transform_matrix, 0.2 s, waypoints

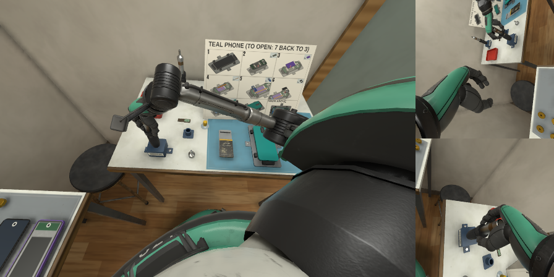R 432 -52 935, 0 0 -100, 92 39 0, 28, tips 16 24 124, 23 67 125, 6 67 125, -10 43 56, -22 42 51. L 457 310 1115, 41 10 -91, -24 97 -1, 32, tips 15 -23 124, 24 -70 125, 6 -71 125, -10 -40 66, -21 -39 59. Base. Head -32 51. Camera 105 -40 1310, 45 -33 -83, -53 -85 5
right matrix: -0.386 0.922 -0.003 0.432 0.922 0.386 0.004 -0.052 0.005 -0.001 -1.000 0.935; gripper: 0.028; thumb: 0.016 0.024 0.124; index: 0.023 0.067 0.125; middle: 0.006 0.067 0.125; ring: -0.010 0.043 0.056; little: -0.022 0.042 0.051
left matrix: -0.880 -0.239 0.411 0.457 -0.219 0.971 0.096 0.310 -0.422 -0.006 -0.907 1.115; gripper: 0.032; thumb: 0.015 -0.023 0.124; index: 0.024 -0.070 0.125; middle: 0.006 -0.071 0.125; ring: -0.010 -0.040 0.066; little: -0.021 -0.039 0.059
base: 0.000 0.000 0.000
head: -0.557 0.891

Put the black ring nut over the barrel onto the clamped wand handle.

right matrix: 0.083 0.997 0.005 0.432 0.997 -0.083 -0.001 -0.052 -0.001 0.005 -1.000 0.934; gripper: 0.013; thumb: 0.017 0.035 0.122; index: 0.022 0.061 0.124; middle: 0.006 0.060 0.123; little: -0.021 0.041 0.051
left matrix: -0.880 -0.239 0.411 0.458 -0.219 0.971 0.096 0.310 -0.422 -0.006 -0.907 1.115; gripper: 0.033; index: 0.024 -0.071 0.125; ring: -0.010 -0.041 0.065
